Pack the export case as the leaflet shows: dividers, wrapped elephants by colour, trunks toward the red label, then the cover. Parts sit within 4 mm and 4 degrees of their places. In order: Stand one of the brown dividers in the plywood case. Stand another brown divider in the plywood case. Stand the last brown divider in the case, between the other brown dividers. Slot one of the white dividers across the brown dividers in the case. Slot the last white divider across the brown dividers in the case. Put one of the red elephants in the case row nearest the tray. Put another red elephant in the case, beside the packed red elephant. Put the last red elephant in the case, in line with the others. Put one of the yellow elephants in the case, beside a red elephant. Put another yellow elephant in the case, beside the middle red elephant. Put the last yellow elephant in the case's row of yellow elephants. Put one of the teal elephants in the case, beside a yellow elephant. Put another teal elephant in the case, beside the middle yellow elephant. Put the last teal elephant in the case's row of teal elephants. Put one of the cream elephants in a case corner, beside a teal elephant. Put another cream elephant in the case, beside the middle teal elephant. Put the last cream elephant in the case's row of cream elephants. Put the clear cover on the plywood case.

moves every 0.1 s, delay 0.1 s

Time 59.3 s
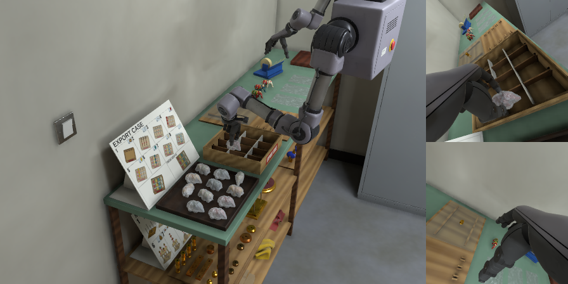C531 R581681777500600500420500559096t515488623i526605624m505606625r484606622l460602603e653570769 L522739661491599489466486407015t515473624i522432625m505455563r488457555l472460551e586694607

L499500501
hold
L500501501
L500508500
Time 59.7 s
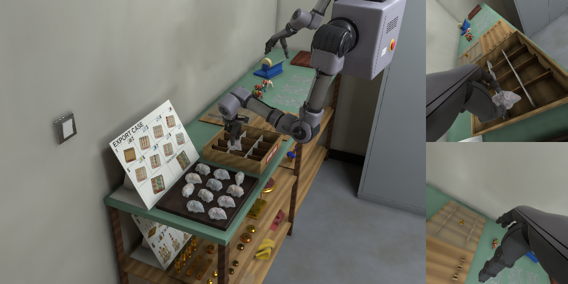C531 R581681777500600500420500559096t515488623i526605624m505606625r484606622l460602603e653570769 L522739661491599489466486407015t515473624i522432625m505455563r488457555l472460551e586694608

L500516499
L500522499500501499500
L500525500
L500523500
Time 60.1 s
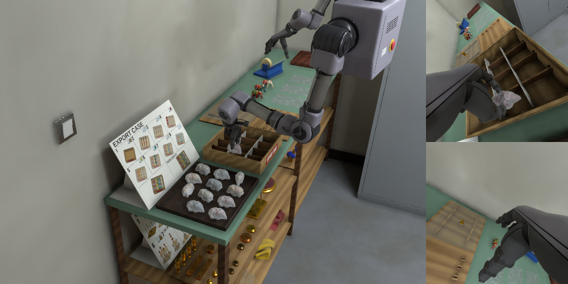C531 R581681777500600500420500559096t515488623i526605624m505606625r484606622l460602603e653570769 L522747661492599489465487407015t515473624i522432625m505455563r488457555l472460551e585694608

L501518500t503483496i499517495
L500510500t501494499i499506499
Lt500501500i500499500
hold
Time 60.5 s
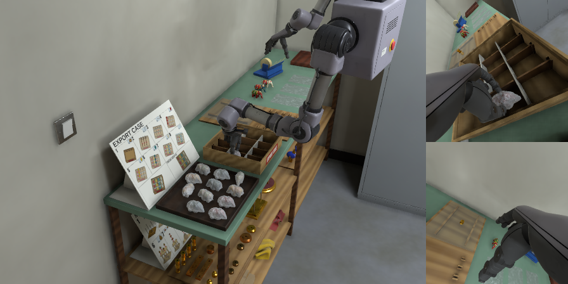C531 R581681777500600500420500559096t515488623i526605624m505606625r484606622l460602603e653570769 L522753661492599489465487407016t515474624i522432626m505455563r488457555l472460551e585694608

Li500499500
L500498500t500501500
L500498500t500504500i500497500m500501504r500501504l500501503
L500498500i500498500m500502507r500501505l501502505
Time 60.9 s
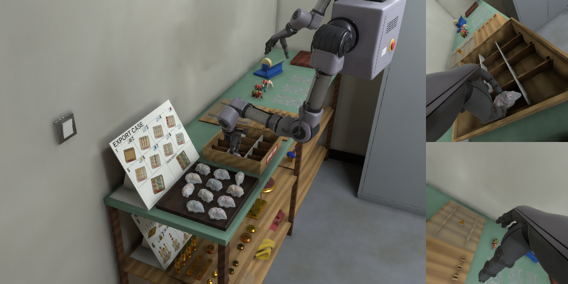C531 R581681777500600500420500559096t515488623i526605624m505606625r484606622l460602603e653570769 L522753661492599489465487407017t515475624i522430626m505455563r488457555l472460551e585694608

Lm500502507r500500506l501502506
Lt500503500m500500505r500501505
Ll500500503
Lr500501502l500500501
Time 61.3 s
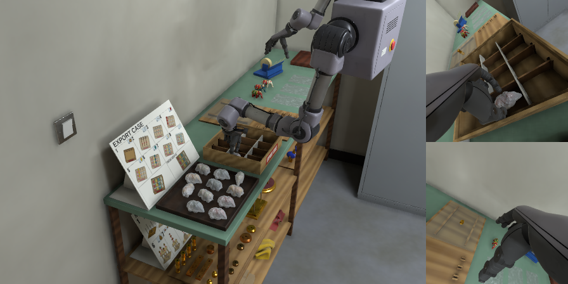C531 R581681777500600500420500559096t515488623i526605624m505606625r484606622l460602603e653570769 L522752661492599489465487407019t515477624i523429626m505457571r489459563l473462557e585694608

Lm500500501
L500500499t500503501
Lt500504501
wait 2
L504496497501499500500t500499500i500502500m500500502r500501502l500500502
L508493495502498499500t500495500i499505500
